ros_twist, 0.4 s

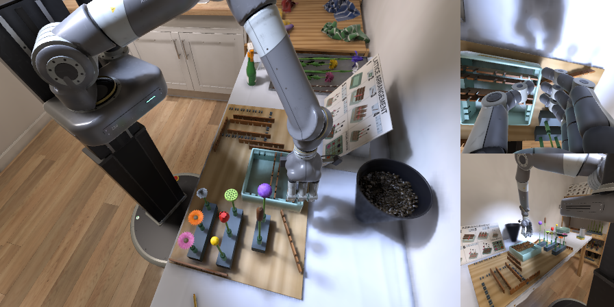R 600 222 143, 11 -9 -99, 52 -84 14, 12, tips 0 -18 175, 30 16 178, 0 17 178, -30 17 178. Base. Camera 682 -148 835, -42 42 -80, 79 60 -10

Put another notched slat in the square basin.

twist: {linear: {x: 0.066, y: -0.093, z: -0.012}, angular: {x: 0.05, y: 0.04, z: -1.27}}
gripper: {position: 0.012}
thumb: {thumb_x: 0.000, thumb_y: 0.000, thumb_z: 0.000}
index: {index_x: 0.000, index_y: 0.000, index_z: 0.000}
middle: {middle_x: 0.000, middle_y: 0.000, middle_z: 0.000}
ring: {ring_x: 0.000, ring_y: 0.000, ring_z: 0.000}
cmd_vel: {linear: {x: 0.000, y: 0.000}, angular: {z: 0.000}}
